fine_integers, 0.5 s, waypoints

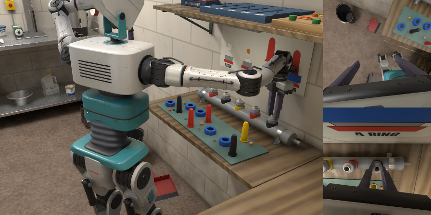R 431 -585 111, 0 0 -100, -59 -81 0, 30. L 328 196 325, 0 0 -100, 0 -100 0, 128. Base. Camera -879 -827 718, 76 49 -42, 54 -84 -1
43064,-58527,11130,29867,-9665,3,3013,32788,19614,32486,31411,23,10,12800,0,0,0

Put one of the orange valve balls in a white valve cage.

38392,-57052,11916,27245,-15554,20,3013,32794,19620,32482,31410,23,9,12800,-28,2,-4
